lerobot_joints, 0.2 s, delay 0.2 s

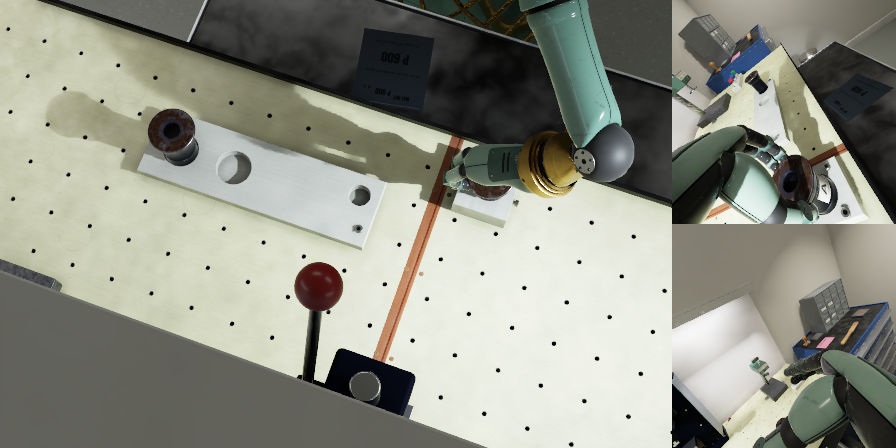R joints 159 18 77 114 82 44 -14, 337 112 440, 23 91 -36, 96 -28 -9, 81, tips 13 -10 103, 18 89 104, 3 90 105. L joints 105 49 -57 48 78 -87 -119, 295 504 80, -11 -7 -99, -87 48 6, 43, tips 15 -9 104, 18 -65 105, 3 -63 105. Torso joints 773. Camera 573 786 1182, -9 -27 -96, -91 42 -3
{"right_j1.pos": 158.5, "right_j2.pos": 17.9, "right_j3.pos": 76.7, "right_j4.pos": 113.8, "right_j5.pos": 82.5, "right_j6.pos": 44.1, "right_j7.pos": -14.1, "right_grip.pos": 100, "right_thumb_x.pos": 12.6, "right_thumb_y.pos": -10.3, "right_thumb_z.pos": 103.3, "right_index_x.pos": 17.8, "right_index_y.pos": 89.0, "right_index_z.pos": 104.3, "right_middle_x.pos": 3.4, "right_middle_y.pos": 89.6, "right_middle_z.pos": 105.3, "left_j1.pos": 104.6, "left_j2.pos": 49.4, "left_j3.pos": -57.1, "left_j4.pos": 48.1, "left_j5.pos": 78.2, "left_j6.pos": -87.2, "left_j7.pos": -119.2, "left_grip.pos": 53, "left_thumb_x.pos": 15.5, "left_thumb_y.pos": -9.0, "left_thumb_z.pos": 104.3, "left_index_x.pos": 18.1, "left_index_y.pos": -64.9, "left_index_z.pos": 105.1, "left_middle_x.pos": 3.5, "left_middle_y.pos": -63.5, "left_middle_z.pos": 105.1, "t1.pos": 773.1}

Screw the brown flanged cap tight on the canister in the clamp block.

{"right_j1.pos": 158.8, "right_j2.pos": 18.1, "right_j3.pos": 76.8, "right_j4.pos": 114.4, "right_j5.pos": 82.3, "right_j6.pos": 44.2, "right_j7.pos": -13.7, "right_grip.pos": 100, "right_thumb_x.pos": 12.6, "right_thumb_y.pos": -10.3, "right_thumb_z.pos": 103.3, "right_index_x.pos": 17.8, "right_index_y.pos": 89.0, "right_index_z.pos": 104.3, "right_middle_x.pos": 3.4, "right_middle_y.pos": 89.6, "right_middle_z.pos": 105.3, "left_j1.pos": 110.2, "left_j2.pos": 44.9, "left_j3.pos": -61.8, "left_j4.pos": 64.7, "left_j5.pos": 83.7, "left_j6.pos": -85.0, "left_j7.pos": -134.1, "left_grip.pos": 55, "left_thumb_x.pos": 16.3, "left_thumb_y.pos": -7.3, "left_thumb_z.pos": 104.3, "left_index_x.pos": 18.0, "left_index_y.pos": -66.2, "left_index_z.pos": 105.1, "left_middle_x.pos": 3.3, "left_middle_y.pos": -65.1, "left_middle_z.pos": 105.3, "t1.pos": 774.0}
